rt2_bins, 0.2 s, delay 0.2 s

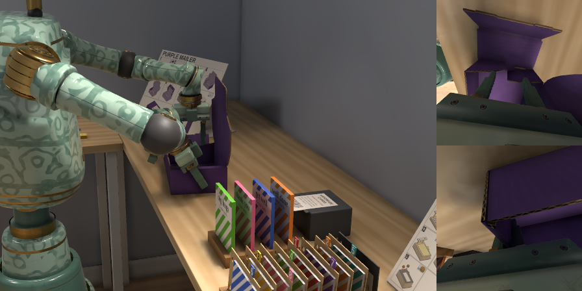R 471 -75 32, 50 -3 -86, 9 100 1, 9. L 487 156 80, 2 -2 -100, 99 -13 3, 55. Base. Camera 161 -1582 647, 22 92 -31, 97 -23 1

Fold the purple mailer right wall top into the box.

0 128 128 121 128 128 128 235 128 128 128 128 128 128 125 128 128 128
